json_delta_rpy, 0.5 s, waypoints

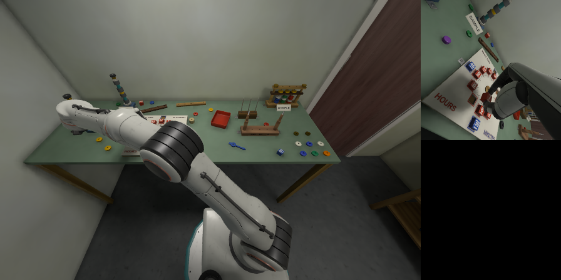R 513 508 866, 2 -42 -91, 100 4 0, 10, tips 22 44 176, 22 86 178, 10 64 89, -14 61 79, -31 60 72. Base. Head 0 50. Camera 18 159 1409, 64 0 -77, 0 -100 0

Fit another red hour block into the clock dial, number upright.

{"arm": {"position": {"x": -8.0, "y": 8.0, "z": -30.0}, "rotation": {"roll": -0.2, "pitch": 0.4, "yaw": -2.0}, "grip": 0.00, "thumb": {"thumb_x": 1.5, "thumb_y": 13.7, "thumb_z": -3.9}, "index": {"index_x": 2.0, "index_y": -13.9, "index_z": -4.6}, "middle": {"middle_x": -0.1, "middle_y": 0.0, "middle_z": -0.1}, "ring": {"ring_x": -0.2, "ring_y": 0.4, "ring_z": -0.4}, "little": {"little_x": 0.6, "little_y": 0.0, "little_z": 0.1}}, "base": {"forward": 0.1, "left": -0.1, "turn_left": 0.0}, "head": {"pan": 0.1, "tilt": 0.0}}
